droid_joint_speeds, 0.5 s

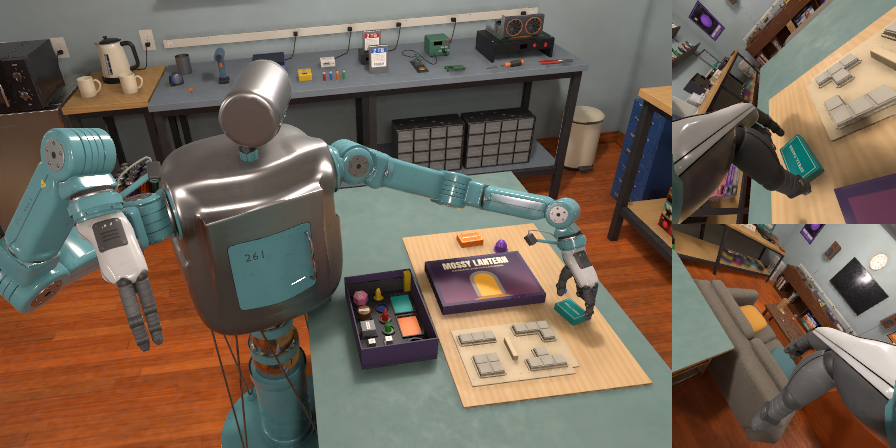R joints 114 45 -50 92 76 -115 38, 489 -287 474, 0 0 -100, 100 0 0, 96, tips 15 -12 123, 21 106 124, 4 106 125. L joints 18 61 9 64 75 -64 -35, 462 631 47, 0 0 -100, -100 7 0, 52, tips 15 -1 124, 15 -93 125, 6 -43 74. Torso joints 307. Base. Camera 1099 -266 958, -76 34 -56, 44 89 -6

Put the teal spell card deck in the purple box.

[0.00, 0.00, 0.00, 0.00, 0.00, 0.00, 0.00, 0.00, 0.000, 0.000, 0.000, 0.000, 0.000, 0.000, 0.000, 0.000, 0.000, 0.01, -0.05, -0.02, -0.06, -0.01, 0.05, -0.06, 0.72, 0.001, -0.029, -0.001, 0.001, 0.031, -0.001, 0.000, -0.002, -0.003, 0.000, 0.000, 0.000, 0.000]
